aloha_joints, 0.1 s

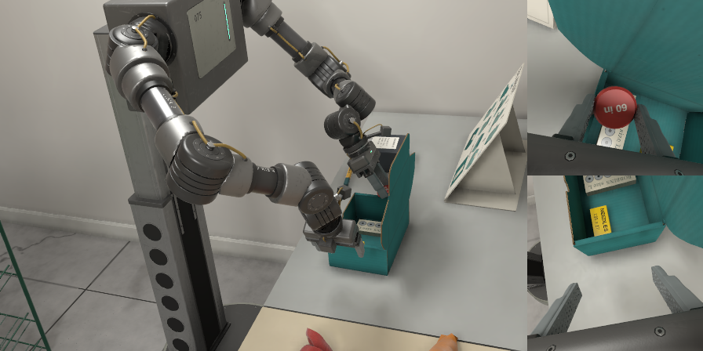R joints 67 44 -100 91 -42 5 43, 492 -217 124, 1 50 -87, 100 -2 0, 90. L joints 38 16 -61 94 -56 -73 124, 532 66 121, 52 -5 -85, 7 -99 10, 51. Torso joints 920. Base. Camera 890 -1364 1031, -39 78 -49, 92 38 -12
[0.656, 0.271, -1.065, 1.635, -0.983, -1.275, 2.159, 0.46, 1.161, 0.766, -1.753, 1.584, -0.734, 0.082, 0.748, 0.82, 0.920, 0.000, 0.000, 0.000]

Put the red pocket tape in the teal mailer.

[0.702, 0.079, -1.045, 1.409, -1.049, -1.272, 2.112, 0.43, 1.161, 0.767, -1.753, 1.584, -0.734, 0.083, 0.748, 0.82, 0.920, 0.000, 0.000, 0.000]
